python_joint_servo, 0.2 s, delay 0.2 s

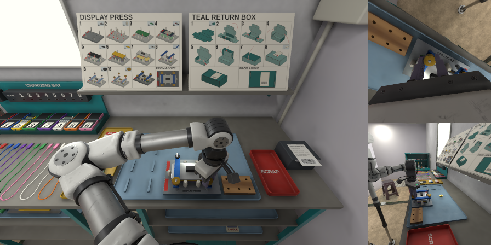R joints -53 91 78 139 80 97 51, 542 -88 81, 0 0 -100, -67 74 0, 27. Torso joints 640. Base. Head 0 38. Camera 256 0 564, 79 0 -62, 0 -100 0
arm.servo_j([-0.923, 1.584, 1.358, 2.418, 1.401, 1.699, 0.895])
arm.gripper.move(0.027)
torso.move(0.640)
base.move(0.000, 0.000, 0.000)
head.move(0.001, 0.665)

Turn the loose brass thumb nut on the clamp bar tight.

arm.servo_j([-0.921, 1.569, 1.348, 2.414, 1.402, 1.720, 1.823])
arm.gripper.move(0.018)
